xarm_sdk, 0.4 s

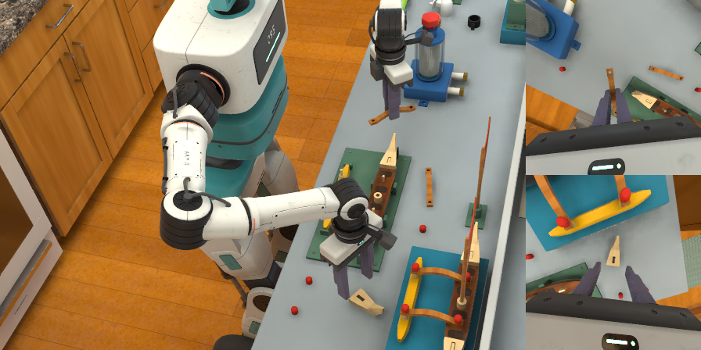R 398 -366 59, 0 0 -100, -51 -86 0, 58. L 384 103 106, 0 0 -100, 60 -80 0, 11. Base. Camera 661 -1246 1368, -30 62 -72, 95 30 -14
right.set_servo_cartesian([398.1, -366.0, 59.3, 179.8, -0.3, -30.4])
right.set_gripper_position(386)
left.set_servo_cartesian([384.3, 103.3, 105.7, -180.0, -0.2, 36.8])
left.set_gripper_position(73)
base.move(0.0, 0.0, 0.0)

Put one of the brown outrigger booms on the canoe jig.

right.set_servo_cartesian([398.0, -365.9, 59.5, 179.9, -0.2, -30.4])
left.set_servo_cartesian([365.6, 24.7, 126.7, -180.0, 0.1, 19.0])
left.set_gripper_position(0)
